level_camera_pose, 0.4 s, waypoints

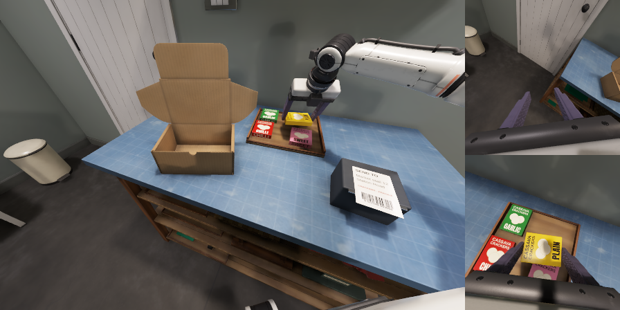R 255 288 551, 6 88 48, 99 0 -13, 96. L -633 169 158, 6 73 68, 90 -33 28, 62. Base. Head -13 41. Camera 353, 0 66 75, 100 0 0
R564572388506588548599500487096 L342542289506573568590467528062 B500500500 E500500

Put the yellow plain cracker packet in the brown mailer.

R549564363504588547600501491092 L363549306519561577592462507062
